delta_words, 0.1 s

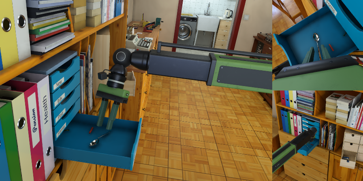R -79 480 777, -19 91 -38, -90 0 44, 30. Camera 1461, 3 39 92, 100 -8 0

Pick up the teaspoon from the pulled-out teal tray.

R down 22
